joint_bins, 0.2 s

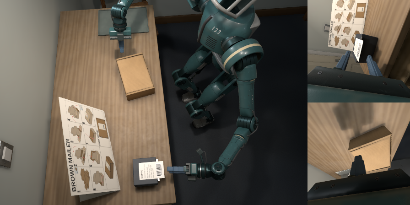R joints 95 40 -90 88 102 -71 -29, 546 -129 997, 15 37 -92, -96 26 -6, 0. L joints 4 48 27 74 107 -58 23, 519 549 948, 90 -38 -22, -21 7 -98, 51. Torso joints 372. Base. Camera 647 688 2083, -13 -39 -91, -94 33 0

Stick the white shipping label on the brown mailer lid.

128 128 128 128 128 128 128 4 137 126 119 123 125 131 127 112 128 128 128 128
